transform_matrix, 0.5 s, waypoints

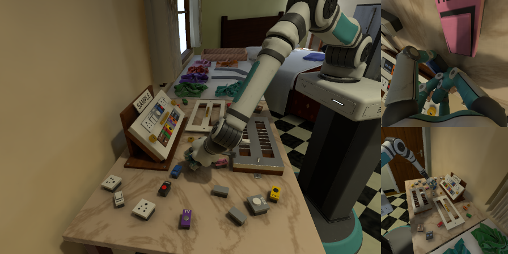R 683 98 797, 28 -56 -78, 89 45 0, 33, tips 0 -39 147, -20 7 91, 6 12 146, -12 16 149, 14 4 117. Base. Camera 780 683 1294, -13 -85 -51, -98 17 -5
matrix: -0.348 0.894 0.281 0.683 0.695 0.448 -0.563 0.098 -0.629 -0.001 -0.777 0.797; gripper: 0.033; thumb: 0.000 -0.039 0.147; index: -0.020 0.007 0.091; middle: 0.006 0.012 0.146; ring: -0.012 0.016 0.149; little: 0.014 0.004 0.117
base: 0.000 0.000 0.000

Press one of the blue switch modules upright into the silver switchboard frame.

matrix: -0.349 0.895 0.278 0.683 0.695 0.446 -0.563 0.097 -0.628 -0.004 -0.778 0.794; gripper: 0.039; thumb: 0.000 -0.051 0.148; index: -0.020 0.007 0.093; middle: 0.006 0.013 0.147; little: 0.016 0.005 0.114
